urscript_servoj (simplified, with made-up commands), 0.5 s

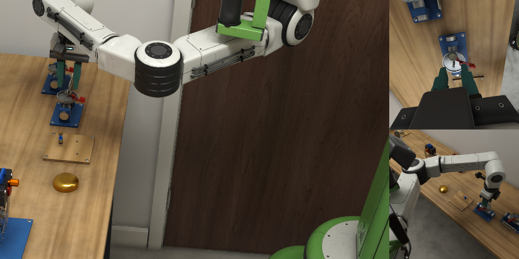R joints -56 82 85 91 -80 -94 43, 832 83 105, 5 2 -100, -98 -22 -5, 28. Torso joints 370. Camera 340 1432 936, 9 -83 -55, -97 -19 12
servoj([-0.9825, 1.4372, 1.4759, 1.5938, -1.3943, -1.6407, 0.7583])
rq_move(178)
set_torso([0.370])

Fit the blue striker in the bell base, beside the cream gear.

servoj([-1.2981, 1.4010, 1.5210, 1.8255, -1.1838, -1.4906, 0.7448])
rq_move(163)
